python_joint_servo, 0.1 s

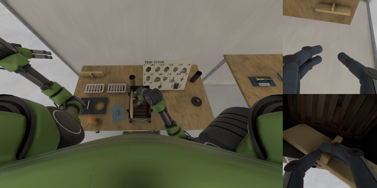R joints -36 -15 134 6 -70 -157, 337 45 196, -6 39 -92, -93 -36 -9, 0, tips 0 -16 146, 12 -9 138, -12 12 141. L joints 46 34 119 0 -104 -121, 526 572 452, 65 -13 -75, 5 99 -12, 30, tips 0 24 145, 12 -23 147, -12 -23 147. Torso joints 538. Base. Head 0 66. Camera 88 -2 871, 41 0 -91, 0 -100 0
right.servo_j([-0.637, -0.256, 2.343, 0.112, -1.223, -2.738])
right.gripper.move(0.000)
right.move_thumb(0.000, -0.016, 0.146)
right.move_index(0.012, -0.009, 0.138)
right.move_middle(-0.012, 0.012, 0.141)
left.servo_j([0.803, 0.593, 2.073, 0.004, -1.810, -2.112])
left.gripper.move(0.030)
left.move_thumb(0.000, 0.024, 0.145)
left.move_index(0.012, -0.023, 0.147)
left.move_middle(-0.012, -0.023, 0.147)
torso.move(0.538)
base.move(0.000, 0.000, 0.000)
head.move(0.001, 1.149)

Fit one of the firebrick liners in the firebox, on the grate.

right.servo_j([-0.661, -0.280, 2.267, 0.085, -1.129, -2.737])
right.move_thumb(0.000, 0.017, 0.127)
right.move_index(0.012, -0.011, 0.136)
right.move_middle(-0.012, -0.011, 0.136)
left.servo_j([0.801, 0.599, 2.068, 0.002, -1.813, -2.112])
left.move_index(0.012, -0.024, 0.147)
left.move_middle(-0.012, -0.024, 0.147)
torso.move(0.536)
